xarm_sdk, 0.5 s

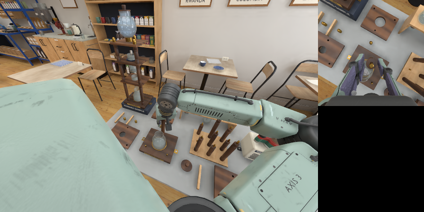R 481 322 168, 20 28 -94, 82 -57 0, 35. Base. Head 48 42. Camera 213 62 615, 50 55 -67, 74 -67 0
arm.set_servo_cartesian([481.4, 322.4, 168.0, -179.9, -20.1, 55.1])
arm.set_gripper_position(251)
base.move(0.0, 0.0, 0.0)
head.move(47.7, 41.8)

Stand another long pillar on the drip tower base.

arm.set_servo_cartesian([486.0, 239.4, 200.4, -180.0, -20.2, 52.5])
arm.set_gripper_position(322)
base.move(-0.1, 0.0, 0.0)
head.move(47.6, 41.8)
